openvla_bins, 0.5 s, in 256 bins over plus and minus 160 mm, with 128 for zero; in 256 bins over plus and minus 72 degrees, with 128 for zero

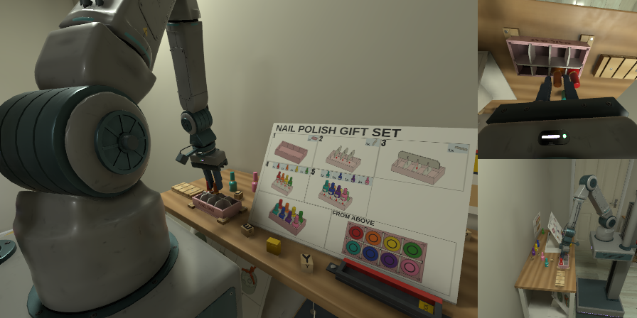R -77 85 709, 19 87 45, -83 -10 55, 24. Base. Camera 341, -6 -96 -27

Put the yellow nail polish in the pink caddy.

131 104 122 129 131 129 56 128 128 128
